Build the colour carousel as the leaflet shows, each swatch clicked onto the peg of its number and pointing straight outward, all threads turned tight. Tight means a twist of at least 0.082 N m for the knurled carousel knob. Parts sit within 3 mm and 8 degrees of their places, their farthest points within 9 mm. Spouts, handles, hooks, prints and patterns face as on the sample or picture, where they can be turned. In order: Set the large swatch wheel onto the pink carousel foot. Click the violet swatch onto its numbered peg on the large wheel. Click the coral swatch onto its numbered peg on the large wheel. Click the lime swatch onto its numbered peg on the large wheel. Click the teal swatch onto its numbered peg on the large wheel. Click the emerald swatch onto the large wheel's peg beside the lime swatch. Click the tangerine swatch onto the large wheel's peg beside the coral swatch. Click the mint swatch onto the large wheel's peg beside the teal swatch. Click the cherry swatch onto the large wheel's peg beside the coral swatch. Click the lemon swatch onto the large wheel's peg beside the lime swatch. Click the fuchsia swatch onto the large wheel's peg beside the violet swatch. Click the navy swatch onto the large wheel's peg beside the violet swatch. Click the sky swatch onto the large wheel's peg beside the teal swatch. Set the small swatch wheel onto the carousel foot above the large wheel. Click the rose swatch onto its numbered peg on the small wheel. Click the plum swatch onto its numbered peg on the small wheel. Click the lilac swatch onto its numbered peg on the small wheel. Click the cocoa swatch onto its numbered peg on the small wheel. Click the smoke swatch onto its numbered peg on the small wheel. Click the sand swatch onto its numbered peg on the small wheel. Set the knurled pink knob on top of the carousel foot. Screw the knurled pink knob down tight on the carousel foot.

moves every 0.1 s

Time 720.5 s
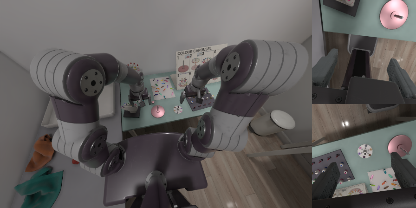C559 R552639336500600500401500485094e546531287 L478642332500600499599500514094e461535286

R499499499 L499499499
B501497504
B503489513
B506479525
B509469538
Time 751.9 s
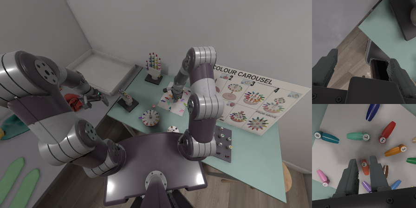C560 R538680363500600500472500596023e541560330 L412642330500600500599500514094e435536285

hold
R500504499
R500508498
R499509498
R499508499
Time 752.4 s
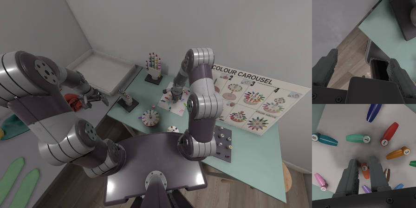C560 R537683363500600500472500596023e540562332 L412642330500600500599500514094e435536285

R500505499
R501502499
hold
hold
R500499499500500500477
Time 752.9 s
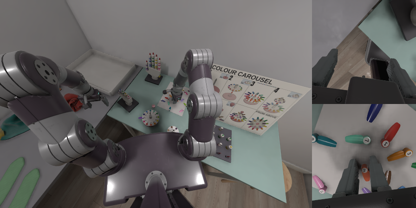C560 R538685363500600500472500596023e540563333 L412642330500600500599500514094e435536285

hold
hold
hold
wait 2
R500486498500499500500
R499474496500495500500
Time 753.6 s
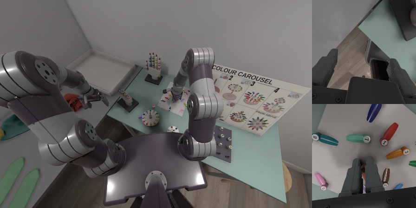C560 R537681362500600500470500595011e540561331 L412642329500600500599500514094e435537285

R496477490500483500500
R493488483500469500500
R491495479499459500500
R489497477499453500500
R488498476500451500500
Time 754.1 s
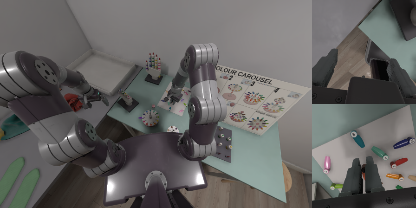C560 R533676353500600500416500555011e538554325 L412642330500600500599500514094e435537285

R488498477500451500500
R487498477500451500500
R486497477499451500500
R485497477499451500500e488493494 Le500501500
R485498478500451500500
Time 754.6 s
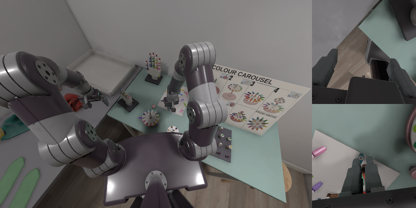C559 R525675341500600500406501466011e532551320 L412642330500600500599500514094e435537285

R484498478500451500500
R484498479499451500500
R483498479499450500500
R482498480500450501500
R481497480500451501500
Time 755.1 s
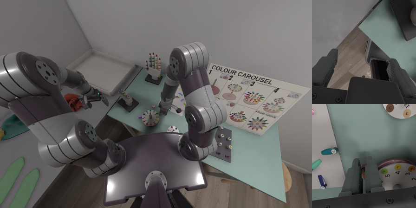C559 R516674330500600500471501404011e525548314 L412643330500600500599500514094e436537285

R481497481500451500500
R481498482499451500500
R480498483499451500500
R480498483500451501500
R479497483500451501500
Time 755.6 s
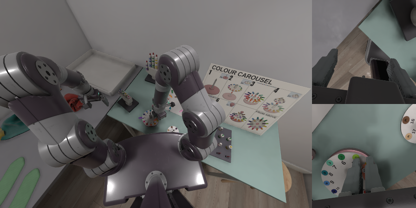C559 R505673320500600500560500420011e517547308 L412643330500600500599500514094e436537285

R479497484500451500500
R479498484499451500500
R478499485499452500500
R479500487500455501500
R485502491500466501500
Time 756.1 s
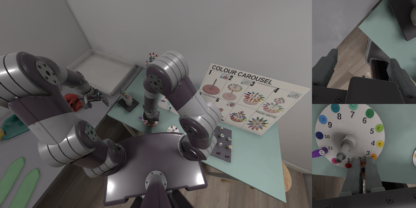C559 R494672313500600500600500494011e509547301 L412643330500600500599500514094e436537286

R492504494500480501500
R497503497500492500500
R500501499500498500500
hold
hold
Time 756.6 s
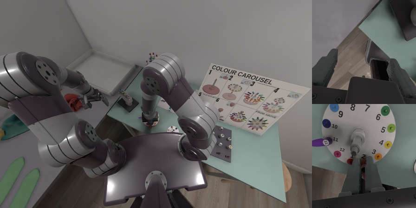C559 R492674312500600500600500506011e507548301 L412643330500600500599500514094e436537285

hold
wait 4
R502503500
R502506500
R502507500
R501506500
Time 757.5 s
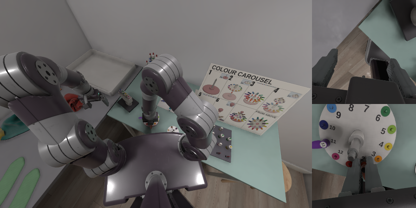C559 R493676313500600500600500506011e506550302 L412643330500600500599500514094e436537285

R501506499
R501505499
R501504499
R501503499
hold
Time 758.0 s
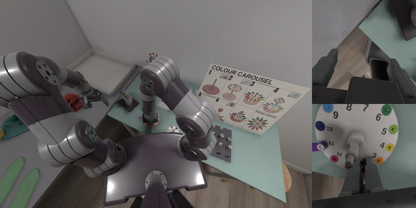C559 R493678313500600500600500506011e504552303 L412643330500600500599500514094e436537286

hold
R501501499
R501499499499500500510
R501498499499500500508
hold
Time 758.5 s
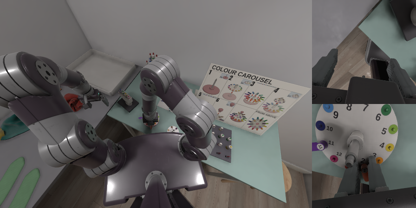C559 R493678312500600500600500506019e505552303 L412643330500600500599500514094e436537285

hold
R501497500
R503488501501501500500
R508479503500504500500
R522484510500515500500
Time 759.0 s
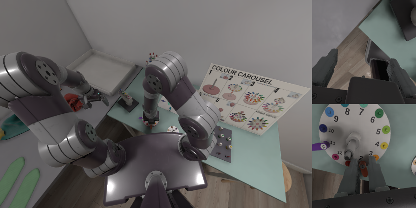C559 R495672314500600500600500501019e508548302 L412643330500600500599500514094e436537286

R537495519500525500504
R549503526500533500500
R555505529500537500500
R556506530500538499500
R556506530500538499500
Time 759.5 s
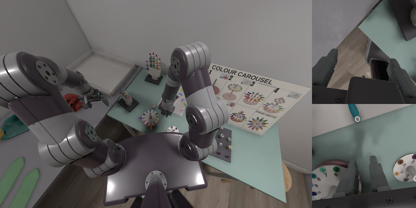C559 R521674329499600499581500441023e525547313 L412643330500600500599500514094e435537285

R556505529501538499500
R556505529501538499500
R557505530501539499500
R556505530500538498500
R555506529500538498500
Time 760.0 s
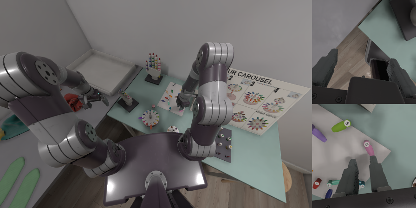C559 R549677346499600499523499403023e547552322 L412642330500600500599500514094e435537285

R551507526500535499500
R537507519501525499500
R523507512501515498500
R510504505501507498500
hold
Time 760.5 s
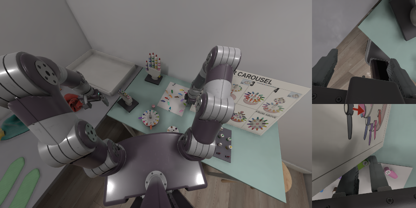C560 R563680353500600500490500401023e558558327 L412642330500600500599500514094e435537285

hold
R500499499500500500500
hold
hold
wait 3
R499499499
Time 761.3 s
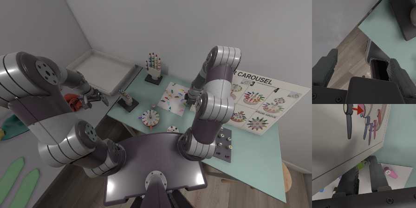C560 R563680353500600500489500401023e558558327 L412642330500600500599500514094e435537285

hold
hold
hold
R500503499
R500506498
R499506498
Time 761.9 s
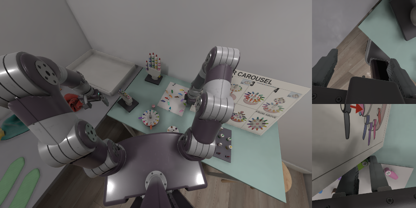C559 R563682353500600500489500401023e558559327 L412642330500600500599500514094e435537285

R499505498
R500504498
hold
hold
R500499499500500500477
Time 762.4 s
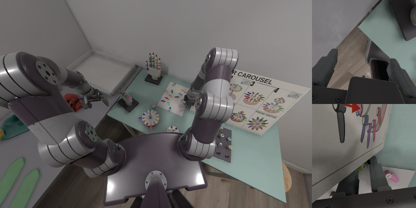C560 R563684353500600500489500401023e558560328 L412642330500600500599500514094e435537285

hold
hold
hold
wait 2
R497490498500503500500
R491482495500509500500
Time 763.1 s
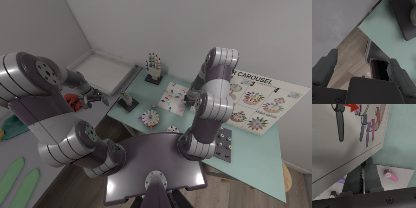C560 R562682352500600500488500401010e557559327 L412642330500600500599500514094e435537285

R477484488500523500500
R462490482500537500500
R453493478500545501500
R449493476500549501500
R448492475499551501500
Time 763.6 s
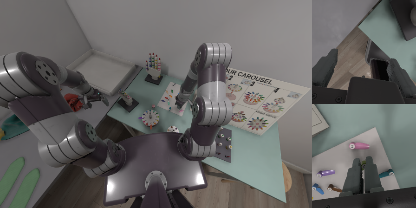C560 R543676343501600501428501430010e543551322 L412642330500600500599500514094e435537285

R448492475499551501500
R448492475500551501500
R448492475500551502500
R448493475500551502500
R452494477499548501500
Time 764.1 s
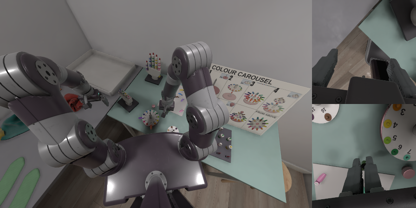C559 R515672330501600501402501519010e524547312 L412642330500600500599500514094e436537285

R465498483499535501500
R478503489500521502500
R491503494500510501500
R498501498
hold
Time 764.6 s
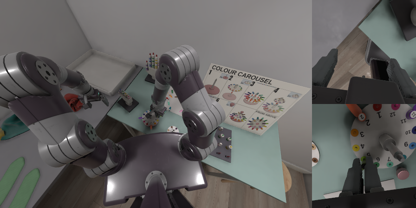C559 R505672325500600500415501553010e517548309 L412643330500600500599500514094e436537285

hold
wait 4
R502499499
hold
hold
hold
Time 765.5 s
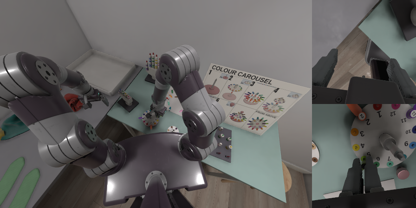C559 R505672325500600500415500553010e517548309 L412643330500600500599500514094e435537285

R501503498
R501507498
R500508499
R500506499
R501506499
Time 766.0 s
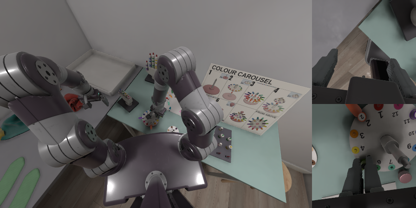C559 R505675325500600500415501553010e516550311 L412643330500600500599500514094e436537285

R501505499
R501504499
R501503499
R501503499
R501503499500500500500
